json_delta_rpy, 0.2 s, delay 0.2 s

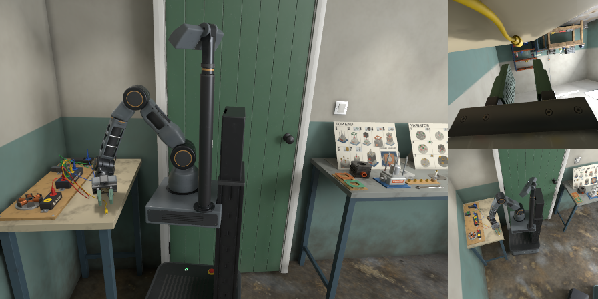R 335 207 54, -37 78 -50, -90 -43 -1, 30. Base. Camera -180 1186 631, 4 -95 -32, -100 -6 5

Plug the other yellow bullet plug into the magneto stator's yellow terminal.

{"arm": {"position": {"x": -0.4, "y": 0.0, "z": -10.9}, "grip": 0.24}}
